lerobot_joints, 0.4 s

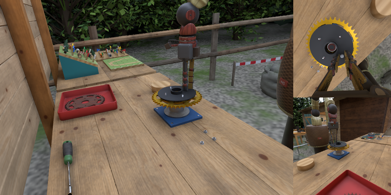R joints -9 29 36 78 0 36 -150, 643 98 128, 1 0 -100, -36 -93 0, 19. Torso joints 391. Base. Camera 715 882 435, 12 -90 -41, -99 -10 -8
{"j1.pos": -9.0, "j2.pos": 29.3, "j3.pos": 35.7, "j4.pos": 78.0, "j5.pos": 0.0, "j6.pos": 36.4, "j7.pos": -150.0, "grip.pos": 14, "t1.pos": 390.9, "forward.pos": 0.0, "left.pos": 0.0, "turn_left.pos": 0.0}

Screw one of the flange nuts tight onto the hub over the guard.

{"j1.pos": -9.0, "j2.pos": 29.3, "j3.pos": 35.7, "j4.pos": 78.0, "j5.pos": 0.0, "j6.pos": 36.4, "j7.pos": -169.3, "grip.pos": 0, "t1.pos": 390.9, "forward.pos": -0.1, "left.pos": 0.0, "turn_left.pos": 0.0}
